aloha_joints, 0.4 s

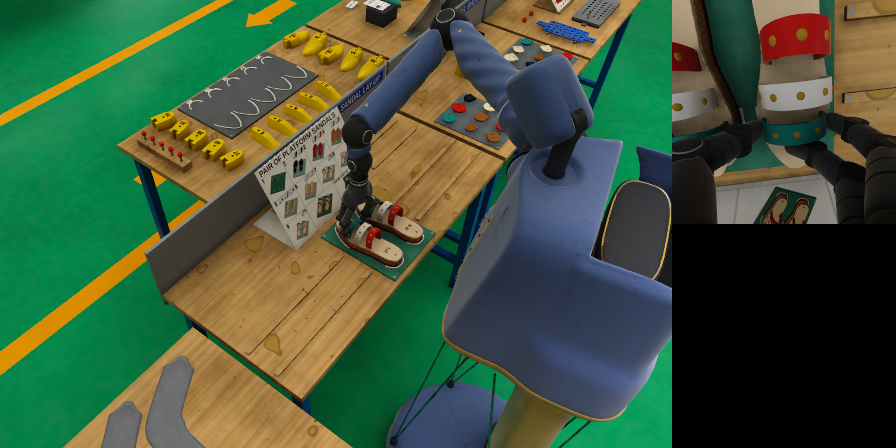R joints 95 48 -118 124 -65 -10 92, 578 -237 64, -1 5 -100, 33 94 4, 44, tips 0 -34 175, 15 54 178, -15 12 171. Torso joints 770. Base. Camera 52 930 1484, 30 -59 -74, -89 -46 0
[1.653, 0.834, -2.064, 2.163, -1.134, -0.175, 1.609, 0.29, 0.000, -0.034, 0.175, 0.015, 0.054, 0.178, -0.015, 0.012, 0.171, 0.770, 0.000, 0.000, 0.000]

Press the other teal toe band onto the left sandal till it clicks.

[1.658, 0.830, -2.062, 2.169, -1.144, -0.177, 1.621, 0.19, 0.000, -0.003, 0.164, 0.015, 0.009, 0.169, -0.015, 0.011, 0.171, 0.771, 0.000, 0.000, 0.000]
